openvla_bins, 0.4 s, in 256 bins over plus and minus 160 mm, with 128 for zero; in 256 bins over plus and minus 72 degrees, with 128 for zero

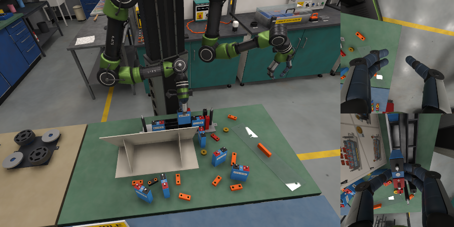R 72 -13 1010, 8 73 68, -9 -68 73, 20, tips 0 -17 144, 12 19 146, -12 19 146. L 579 -208 1025, 7 73 68, 98 -17 8, 37, tips 0 27 145, 12 -27 147, -12 -27 147. Base. Camera 859, -7 -72 -69

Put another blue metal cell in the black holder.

129 132 132 128 128 128 9 128 128 128 128 128 128 128 128 128 128 128 128 128 128 128 75 128 128 128 128 128 128 128 128 128 128 128 128
